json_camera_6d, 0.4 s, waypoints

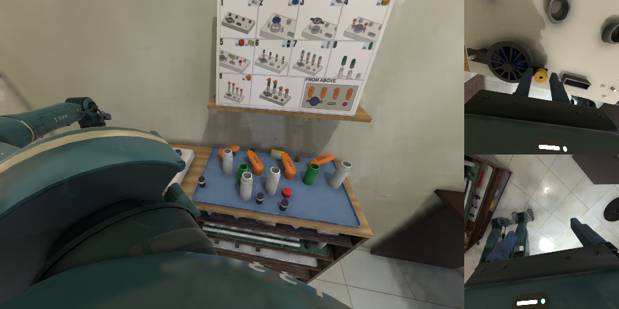R 427 336 37, 0 75 66, 65 50 -57, 110. L -474 8 652, 0 75 66, 99 7 -9, 35. Base. Head 49 41. Camera 534, 0 -75 -66
{"right": {"position": [0.427, 0.336, 0.037], "rotation": [0.760, -0.429, 0.489, 0.650, 0.501, -0.571], "gripper": 0.110}, "left": {"position": [-0.474, 0.008, 0.652], "rotation": [0.118, -0.654, 0.747, 0.993, 0.074, -0.092], "gripper": 0.035}, "base": [0.000, 0.000, 0.000], "head": [0.862, 0.720]}

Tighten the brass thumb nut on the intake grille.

{"right": {"position": [0.427, 0.336, 0.037], "rotation": [0.760, -0.429, 0.489, 0.650, 0.501, -0.571], "gripper": 0.110}, "left": {"position": [-0.474, 0.008, 0.652], "rotation": [-0.706, -0.464, 0.535, 0.708, -0.469, 0.527], "gripper": 0.035}, "base": [0.000, 0.000, 0.000], "head": [0.860, 0.720]}
